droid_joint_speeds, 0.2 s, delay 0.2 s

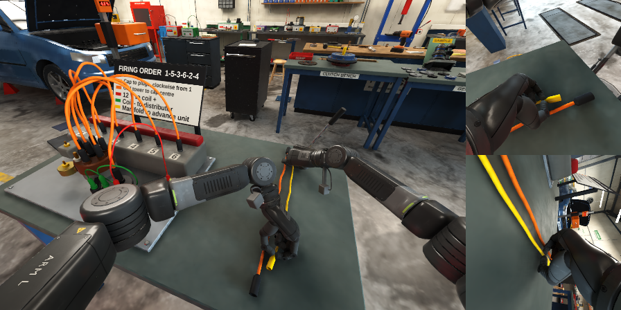R joints 74 36 -67 58 94 -34 -75, 737 -240 2, 61 -10 -79, 34 93 14, 0, tips 17 39 104, 19 55 107, 7 45 63, -10 41 57, -21 41 51. L joints 83 1 -85 69 111 -82 -37, 384 -105 0, -34 26 -90, 35 93 13, 0, tips 18 -39 107, 19 -54 108, 6 -44 65, -10 -41 57, -22 -41 53. Torso joints 217. Base. Head 0 30. Camera 144 -3 498, 80 0 -60, 0 -100 0

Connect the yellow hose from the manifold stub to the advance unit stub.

[0.49, -0.44, -0.03, -0.91, 0.32, -1.27, 0.18, 1.00, -0.010, -0.036, 0.032, -0.015, 0.034, 0.037, 0.000, 0.001, -0.007, 0.001, 0.004, -0.010, -0.001, 0.002, -0.007, 0.14, 0.47, 0.07, 1.06, -0.58, 0.68, 0.19, 1.00, -0.006, 0.031, 0.026, -0.006, -0.030, 0.026, 0.000, 0.000, -0.009, 0.000, 0.000, 0.000, -0.001, -0.004, -0.006, 0.000, 0.000, 0.000, 0.00, 0.00, 0.00]
